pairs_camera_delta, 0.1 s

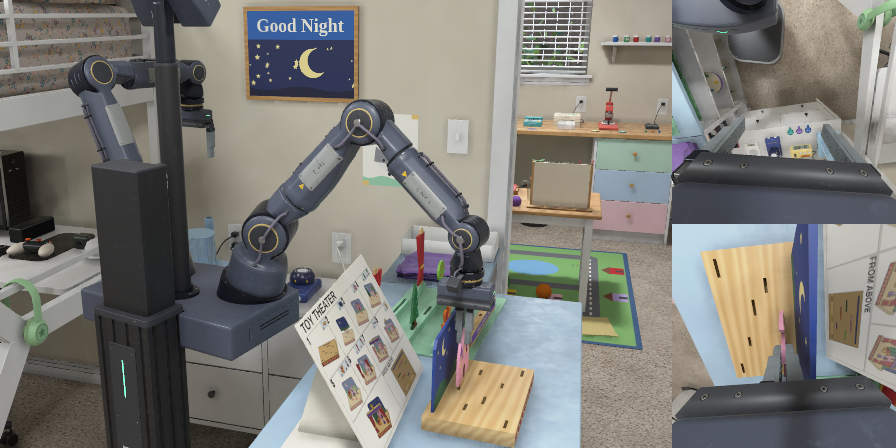R 267 236 1562, 0 96 27, -93 -10 35, 5. L -406 -208 2150, 0 96 27, -86 -14 50, 110. Base. Camera 789, 0 -96 -27

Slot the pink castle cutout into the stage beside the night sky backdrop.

R: position x=+0 y=+6 z=+1 grip=-5 | L: rotation rx=+0.0 ry=+0.0 rz=-0.1 | base forward=+0 left=+0 turn_left=+0.0
